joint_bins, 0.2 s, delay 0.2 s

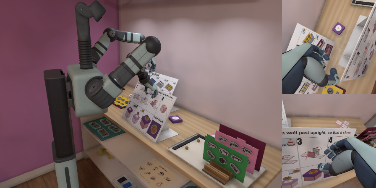R joints 133 9 72 121 68 0 65, 429 13 261, 5 46 -89, 82 -53 -23, 26, tips 13 20 105, 18 59 105, 3 59 105, -11 59 102. L joints 143 14 7 71 15 -72 -28, 529 252 347, -58 -3 -81, -79 25 56, 15, tips 14 -20 90, 14 -59 91, 5 -37 62, -9 -34 55. Torso joints 776. Base. Camera -129 -1043 690, 40 85 -34, 91 -42 0

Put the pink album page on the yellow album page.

128 129 128 129 128 128 128 83 128 128 128 128 128 128 128 128 128 128 128 128 129 127 129 129 128 128 129 50 128 128 128 128 128 128 128 128 128 128 128 128 128 134 106 126
